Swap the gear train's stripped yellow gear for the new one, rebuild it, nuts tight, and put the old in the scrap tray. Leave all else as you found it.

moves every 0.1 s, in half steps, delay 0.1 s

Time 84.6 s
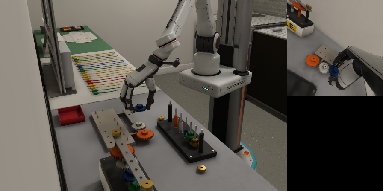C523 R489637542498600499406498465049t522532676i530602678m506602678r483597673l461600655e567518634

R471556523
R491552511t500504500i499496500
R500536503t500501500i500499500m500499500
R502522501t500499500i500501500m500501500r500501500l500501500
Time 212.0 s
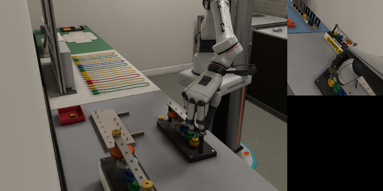C523 R548627481497600497424496435016t518547677i534582678m509587678r486559581l469559573e582533608

Rt509526491i497489496r500502499
R496496505500502500500
R496496505500518500500
R497496503500536500500
R497496503500544500500
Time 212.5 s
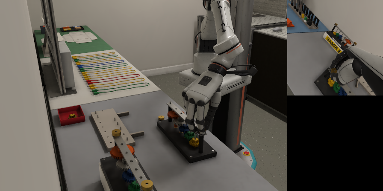C523 R548627481497600497419496442016t519547677i534582678m509587678r486561580l469559572e583535605

R496496505502546501500t511526491
R496496507502532501500t504523492m499483493
hold
hold
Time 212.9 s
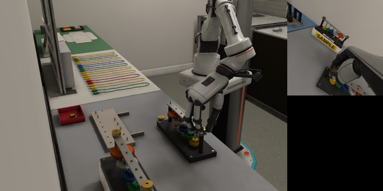C523 R548627481496600497407495464014t525549676i534580677m509588679r486561580l469559572e585540601

Rt502520494i498494498m499485494
R495496512503500500500t501508498i499497499m499494498
Rt500499500i500501500m500501500
R497498510500500500500
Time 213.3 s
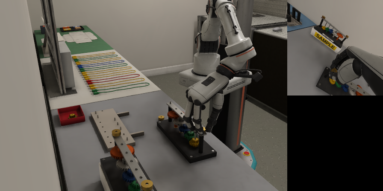C523 R548627481496600498407495464017t526547677i534583678m509588679r486561580l469559572e585540601

R499498507500500500500t498500499i500500499m500502500
Rt498500499i499500499m500503500
Rt498498499i499503499m500505500r500500501l500500501
Rt497491500i500512500m500508500r500498506l500499502
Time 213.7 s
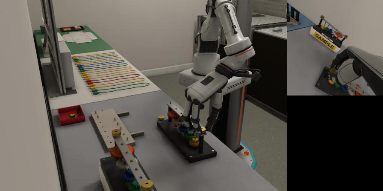C523 R547627482496600498407495464022t525544676i534585677m509591679r486561580l469559572e585540601

Rt496490500i499514500m500505499r500498505l501497507
Rt498494500i500508500m500502499r500498509l501498504
Rt499499500i500501500l501498507
Rt500501500m500499500r500499506l501499506
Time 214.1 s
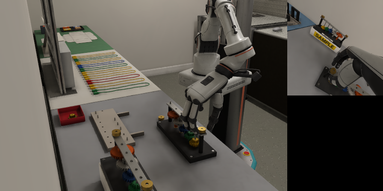C523 R548627482496600498407495464040t522536676i534597677m509597678r486558590l469556579e585540601

Ri500499501
R500496503r500499502l500500502
R500480503l500500501
R498462509
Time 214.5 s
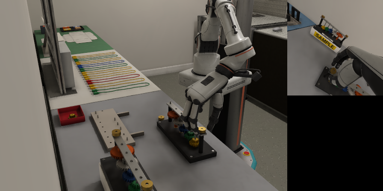C523 R548626482496600498407496464039t522536676i534596678m509596678r486557593l470556584e585540601

R486456535
R473466568501500498500
R462480590
R457492599t500499500i500499500
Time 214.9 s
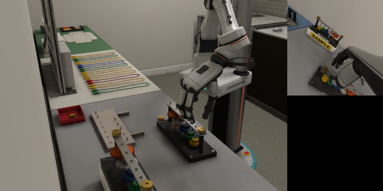C523 R542619494496600498407496464039t522536676i534596678m509596678r486557593l470556584e583529612

R458498602501500498500t500501500
R459498601503502497500
R456498604
R458498602
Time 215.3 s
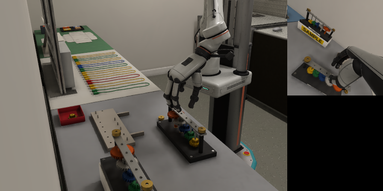C523 R533619516498600498407497464037t522537676i534595678m509596678r486557593l470556584e581518630

R459498601501500498500
R458498602503500497500t499499500
R456498601t499500500m500499500
R457500599
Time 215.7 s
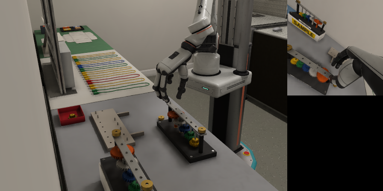C523 R523619538499600498407499464037t521537676i534595678m509596678r486557593l470556584e581512646

R461510595503502500500
R466526583
R478554552503500500500
R492576519
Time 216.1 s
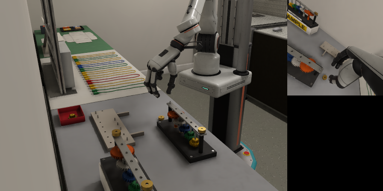C523 R516625555500600499407500464037t521537676i534595678m509595678r486557593l470556584e582510655

R499586504
R502582501
R503566500
R502548501
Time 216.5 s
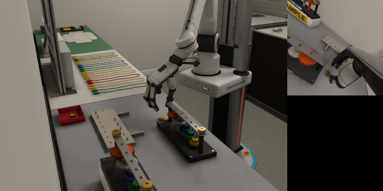C523 R516642556500600500407500464037t521537676i534595678m509595678r486557593l470556584e579512647

R502522501
hold
hold
hold
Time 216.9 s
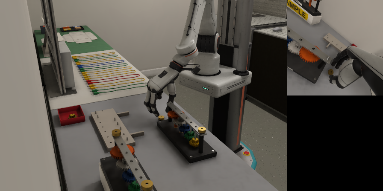C523 R516646555500600500407500464037t521537676i534595678m509595678r486557593l470556584e577513643

hold
hold
R499500502
hold
R499500502
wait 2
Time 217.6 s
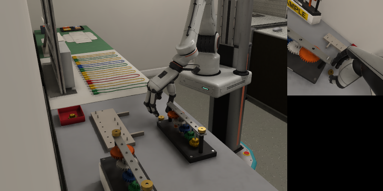C523 R516647555500600500407500464037t521537676i534595678m509595678r486557593l470556584e577513643

hold
R499514502
R499528502t500502500i500496500m500497500
R499530502t500504500i500494500m500495500
R500522503i500494500m500495500
